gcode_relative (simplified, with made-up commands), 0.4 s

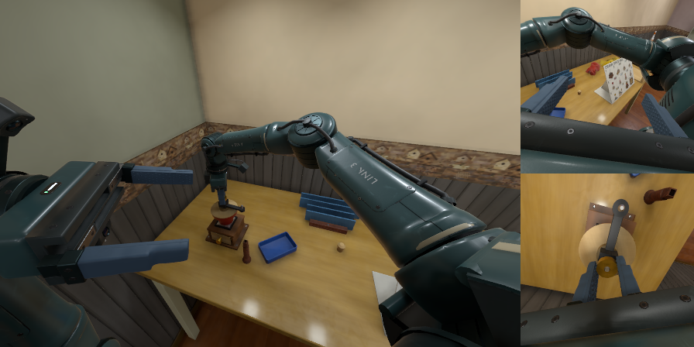R 607 -111 195, 1 0 -100, -96 26 -1, 28. L 290 -14 468, -14 -97 -22, -99 15 -2, 110. Base. Camera 111 -37 613, 77 -34 -54, -41 -91 0

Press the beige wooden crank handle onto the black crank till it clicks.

T1 G91 G1 X-0.7 Y0.3 Z0.0 A0.0 B0.0 C-0.1 S39.8
